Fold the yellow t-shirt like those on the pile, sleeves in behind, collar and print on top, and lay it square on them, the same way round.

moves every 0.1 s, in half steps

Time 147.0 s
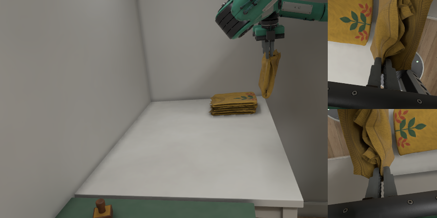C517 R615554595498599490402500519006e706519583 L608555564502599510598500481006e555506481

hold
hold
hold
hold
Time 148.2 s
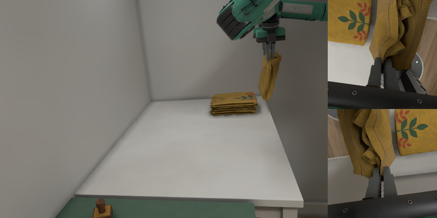C517 R615557595499599490402500518006e708517585 L610558564502599510598500482006e556508481

R509534496e511498497 L509534496
R502534497e503508492 L502536497
R497534498e496512491 L495534497
R491530499 L489530498
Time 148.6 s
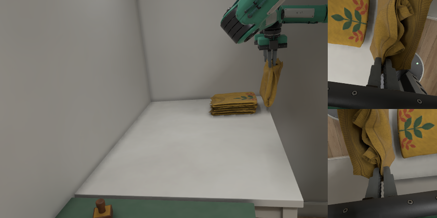C517 R616564595498599490402500517006e709517584 L611565564502599510598500482006e558510480

R489524498 L488524500
R492512497 L494514499
R498504499
hold
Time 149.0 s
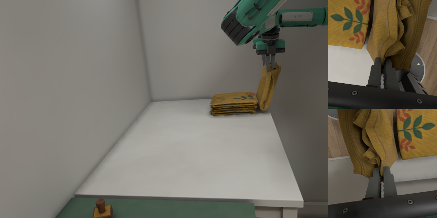C517 R614569595499599490402500517006e707519583 L609570564502599510598500483006e558511480

hold
L499498497
hold
hold
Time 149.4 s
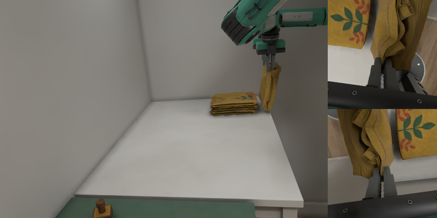C517 R615569595499599490402500517006e707519583 L609570564502599510598500483006e558511480

R491500499 L491500499
R480502502 L479502503
R466504505 L466504505
R458504507 L456504506
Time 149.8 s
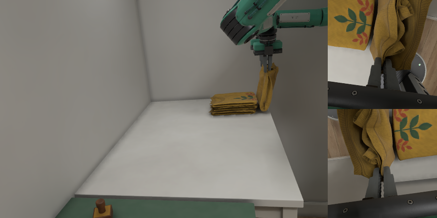C517 R611569596499599490402500517006e703520583 L605571565502599510598500483006e557511479

R454504506 L454504506
R454502506 L455504507
R458506507 L458508507
R461512506e454512495 L458510507
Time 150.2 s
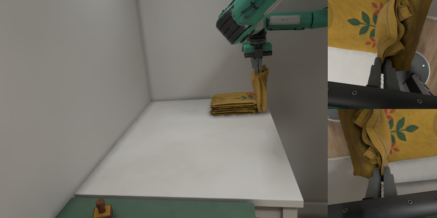C517 R602570598499599490402501517006e694521584 L597572567502599510598500482006e554510478

R461516506e453512492 L459514505
R459518505500500500500 L459518505501500498500
R461520506 L461520506
R464520506501500498500 L464522506501500498500
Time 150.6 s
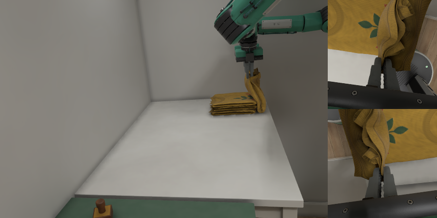C517 R594574600499599489402501517006e684523583 L588576568503599510598499482006e553510477

R466520505 L466520505501500498500
R469520504499500497500 L467520503
R472520504 L470520503499500497500
R472518504499500497500 L473520502
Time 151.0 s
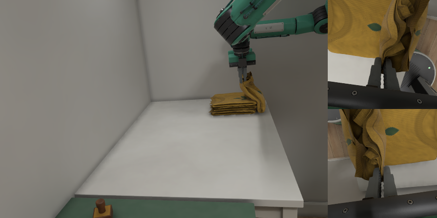C517 R587579601501599489402503517006e676523582 L581581570504599510598498482006e553510476

R473520502 L475520503500500496500
R475520503502500497500 L475520503
R478522501500500496500 L477522502500500496500
R480520502500500496500 L480520502
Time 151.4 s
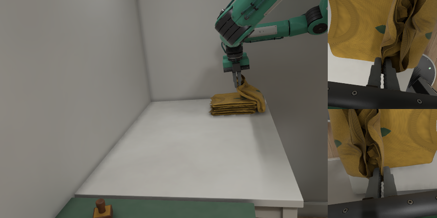C517 R580585603504599489402506517006e668523581 L575586571507599509598494482006e554510477

R487514499 L487514499499500497500
hold
hold
hold
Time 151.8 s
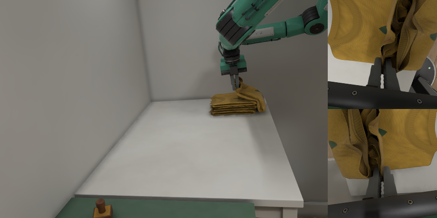C517 R578587603505599489402507517006e665523581 L573588572509599509598493482006e554511477

hold
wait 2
R500498500
hold
hold
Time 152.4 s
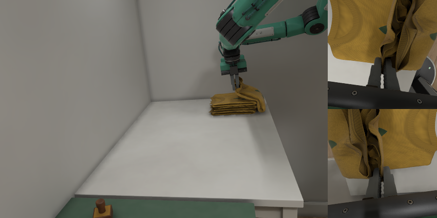C517 R579587603505599489402507517006e665523581 L573588572509599509598493482006e554511477

hold
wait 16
R491506499499500497500 L491506499501500498500
R483512501499500494500e458498488 L483512501500500496500
R476518501499500494500 L476518501499500494500
